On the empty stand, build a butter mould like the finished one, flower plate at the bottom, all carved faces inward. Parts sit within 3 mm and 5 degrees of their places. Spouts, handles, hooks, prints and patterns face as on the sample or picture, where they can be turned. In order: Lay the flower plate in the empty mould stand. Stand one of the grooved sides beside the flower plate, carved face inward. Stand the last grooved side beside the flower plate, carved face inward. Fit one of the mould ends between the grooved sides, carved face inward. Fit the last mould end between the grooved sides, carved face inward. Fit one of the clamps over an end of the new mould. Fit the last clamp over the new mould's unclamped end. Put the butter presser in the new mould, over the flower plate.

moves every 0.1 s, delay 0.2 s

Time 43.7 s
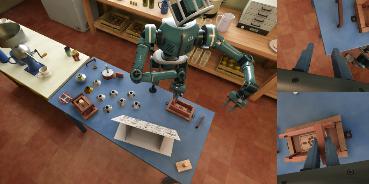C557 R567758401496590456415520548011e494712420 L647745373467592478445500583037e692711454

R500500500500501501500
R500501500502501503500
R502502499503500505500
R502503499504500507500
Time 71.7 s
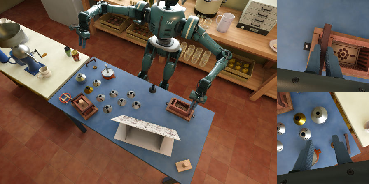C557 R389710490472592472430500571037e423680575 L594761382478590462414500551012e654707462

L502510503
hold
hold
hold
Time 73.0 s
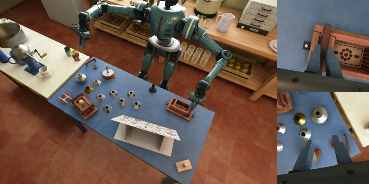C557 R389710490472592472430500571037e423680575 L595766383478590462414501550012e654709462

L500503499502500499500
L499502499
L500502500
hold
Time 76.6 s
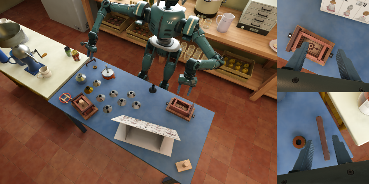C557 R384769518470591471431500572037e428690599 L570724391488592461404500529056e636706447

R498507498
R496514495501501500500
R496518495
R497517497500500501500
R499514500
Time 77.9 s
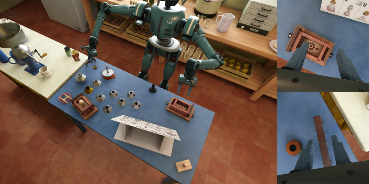C557 R383778516469591472432499573029e426693593 L570724391488592461404500529056e636706447

hold
hold
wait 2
R501487500
R502472499
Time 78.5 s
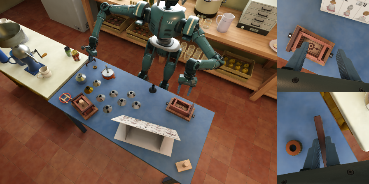C557 R383778516469591472432499573011e426693593 L570724391488592461404500529056e636706447

R507459497500499500500 L500500500
R514453494500498499500
R522452491500496499500
R528455488500495500500
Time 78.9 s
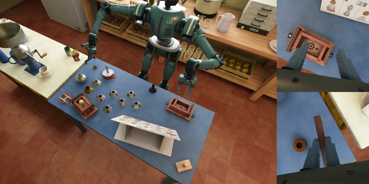C557 R385765515469591472431499572011e428690598 L570724391488592461404500529056e636706447

R534460485500494500500
R539465482500494499500
R543470480500493499500
R545475479500492500500
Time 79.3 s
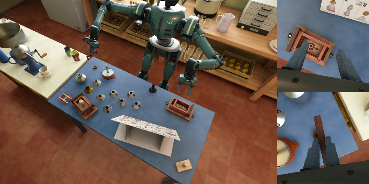C557 R396748511471591469426499568011e429688600 L570724391488592461404500529056e636706447

R547480479500492500500e494496485 Le501500500
R549486478500492499500e494495480
R550490477500492500500e492496475
R551495477500492500500e493495471
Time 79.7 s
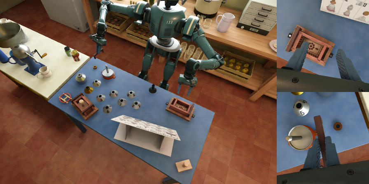C557 R417736501475591466418499558011e426687594 L570724391488591461404500529056e636706447

R551497477500492499500e493495466
R551499477500491499500
R551500477500491499500
R551500477500491500500
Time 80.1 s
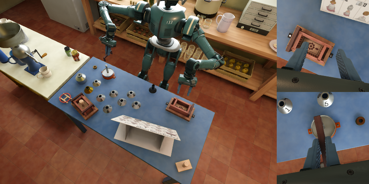C557 R437734493479591464413499549011e424685584 L570724391488591461404500529056e636706447

R552500478500492500500
R552500477500492499500
R552500477500491499500e508496449
R552500478500491500500e512495448
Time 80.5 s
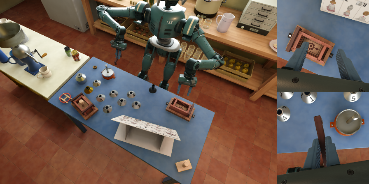C557 R462734482484591462407499536011e423685559 L570724391488592461404500529056e636706447

R551500478499492500500e516496449
R551500477499492499500e521496450
R551500478500491499500
R551499478500491500500
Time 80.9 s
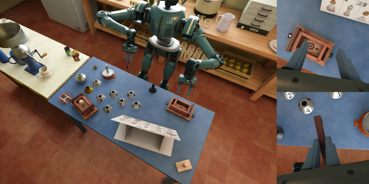C557 R481734473489591460403499526011e428683542 L570724391488592461404500529056e636705447

R551499478500491500500
R551500478500492500500
R551506478500492499500
R548514479499492499500
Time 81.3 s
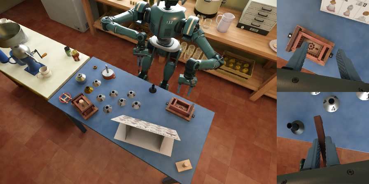C557 R506734462495591459401500511011e443682517 L570724391488591461404500529056e636706447

R542525482499493500500
R534533486499494500500e527515479
R520534491500496500500
R508528496
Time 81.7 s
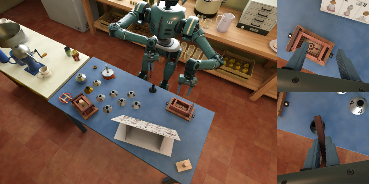C557 R526741454500591459400500500011e457687505 L570724391488592461404500529056e636706447

R502516500
hold
hold
hold
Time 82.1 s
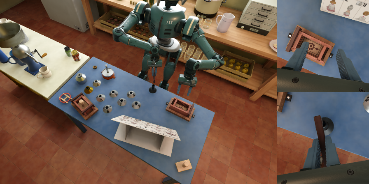C557 R530751452501591459400500498011e460692503 L570724391488592461404500529056e636706447

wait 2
B500501500
B500503498
B500505496
B500508495
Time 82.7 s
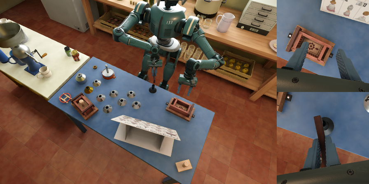C557 R530751452501591459400500498011e460691503 L570724391488592461404500529056e636706447

B500511493
B500515491
B500517489
B500519487
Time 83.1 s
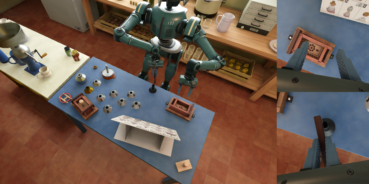C557 R531751451500591458400500500011e463691503 L571724389488592462405500531056e638706443

B499522485
B499524484
B500526483
B500529481
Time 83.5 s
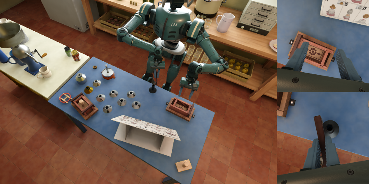C557 R535751447498591459400500505011e469691503 L572724384486592462406500535056e641706435

B500531480
B500533479
B500534478
B499535476
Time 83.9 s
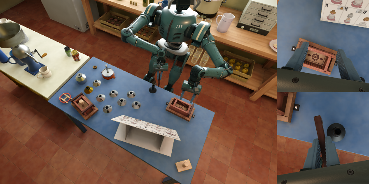C557 R541751442496591459401500510011e478691502 L573724377484592463408500540056e645706424

B499536475
R500500500 B500538475
B500539475
B500539475
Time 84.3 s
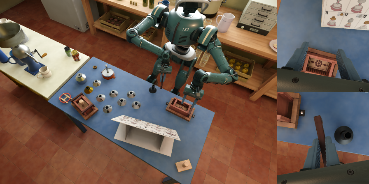C557 R546751436493591459402500518011e488691500 L574724368481591464412500547056e649706410

B500539474
B500540473
B500540473
B500540474
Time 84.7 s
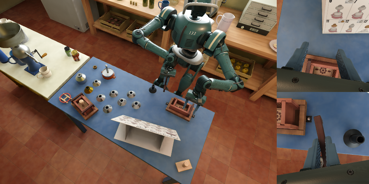C557 R552751429489591460403500526011e499692497 L574724359478592466416500554056e653706394

B500540474
B499539475
B499538475
B500537476
